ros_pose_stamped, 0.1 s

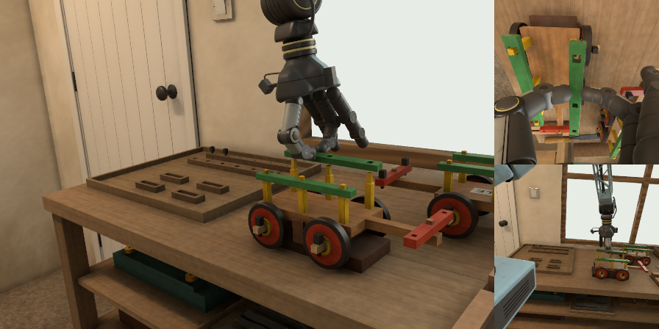R 725 -333 973, 4 -14 -99, 99 10 3, 11, tips 0 -19 158, 30 100 174, 0 16 160, -30 108 171. Camera 123 -890 1181, 60 76 -26, 77 -63 -6
pose: {position: {x: 0.7248, y: -0.3328, z: 0.9730}, orientation: {x: 0.670, y: 0.739, z: -0.036, w: 0.063}}
gripper: {position: 0.0113}
thumb: {thumb_x: 0.0000, thumb_y: -0.0190, thumb_z: 0.1580}
index: {index_x: 0.0303, index_y: 0.1003, index_z: 0.1745}
middle: {middle_x: 0.0000, middle_y: 0.0156, middle_z: 0.1602}
ring: {ring_x: -0.0303, ring_y: 0.1076, ring_z: 0.1705}

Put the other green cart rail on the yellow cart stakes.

pose: {position: {x: 0.7208, y: -0.3335, z: 0.9708}, orientation: {x: 0.670, y: 0.739, z: -0.036, w: 0.063}}
gripper: {position: 0.0005}
thumb: {thumb_x: 0.0000, thumb_y: -0.0097, thumb_z: 0.1530}
index: {index_x: 0.0303, index_y: 0.1000, index_z: 0.1747}
middle: {middle_x: 0.0000, middle_y: 0.0024, middle_z: 0.1528}
ring: {ring_x: -0.0303, ring_y: 0.1079, ring_z: 0.1708}
